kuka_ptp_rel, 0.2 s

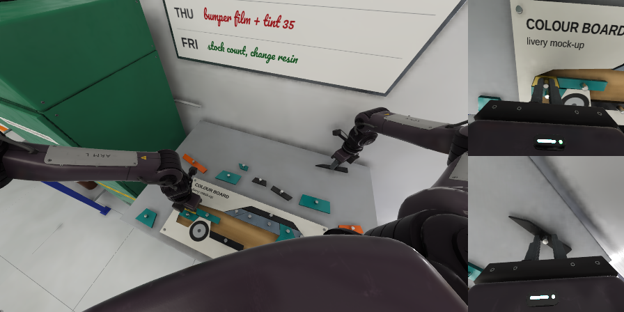R joints 90 75 -123 65 -59 13 -109, 401 -611 11, 0 0 -100, 22 -98 0, 24. L joints 98 21 -126 109 -57 -5 -44, 388 82 24, 2 2 -100, -64 -77 -3, 11. Torso joints 805. Base. Camera 127 -25 646, 58 -17 -79, -28 -96 0

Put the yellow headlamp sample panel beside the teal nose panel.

R: PTP_REL {A1 -0.15, A2 0.04, A3 0.01, A4 0.13, A5 0.17, A6 -0.03, A7 0.11}
L: PTP_REL {A1 -0.06, A2 0.19, A3 -0.03, A4 -0.13, A5 0.33, A6 0.43, A7 -0.80}
L: GRIP(0.0)
